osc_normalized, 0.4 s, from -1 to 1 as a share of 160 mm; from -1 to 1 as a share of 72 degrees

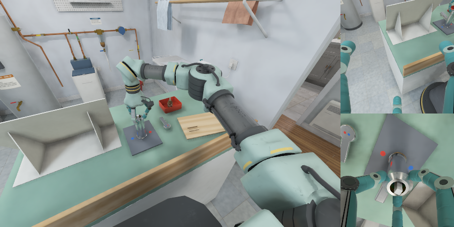R 613 -100 134, 0 0 -100, -3 100 0, 43, tips 0 -28 146, 26 15 146, -26 16 146. L 212 502 330, 82 -26 -51, -4 -92 40, 142, tips 0 82 147, 71 -41 147, -71 -41 147. Base. Head -25 39. Camera 104 -34 555, 71 -33 -63, -42 -91 0

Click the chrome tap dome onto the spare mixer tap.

[0.000, 0.000, -0.034, 0.000, 0.000, 0.000, 0.60, 0.000, 0.000, 0.000, 0.000, 0.000, 0.000, 0.000, 0.000, 0.000, 0.000, 0.000, 0.000, 0.000, 0.000, 0.000, -1.00, 0.000, 0.000, 0.000, 0.000, 0.000, 0.000, 0.000, 0.000, 0.000, 0.000, 0.000, 0.000, 0.000, 0.000]
